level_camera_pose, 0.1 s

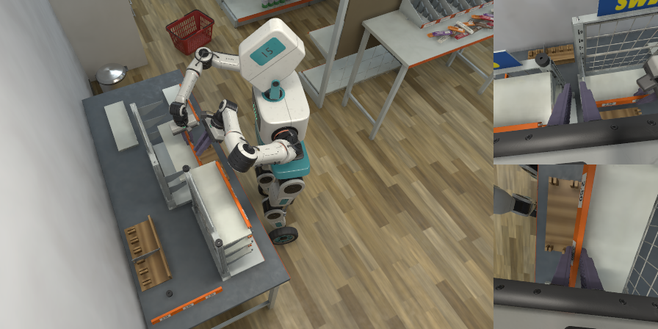R -311 1481 1101, 7 100 3, -90 8 -43, 16. L -229 1289 905, -56 79 -27, -42 1 91, 18. Base. Camera 1709, -1 84 54, 100 1 0
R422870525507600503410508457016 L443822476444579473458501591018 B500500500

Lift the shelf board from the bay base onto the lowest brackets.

R419870524506600503410507457000
